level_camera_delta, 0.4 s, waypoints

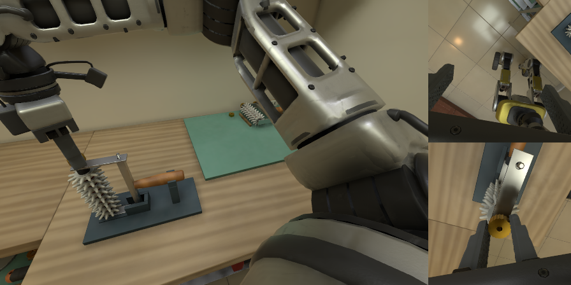R -259 212 238, 0 100 0, 74 0 -68, 26. L -396 -29 -27, 0 100 0, 70 0 72, 110. Base. Head -46 37. Camera 1271, 0 60 80, 100 0 0

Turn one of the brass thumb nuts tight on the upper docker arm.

R500500500500503500515 L500500500 B500500500
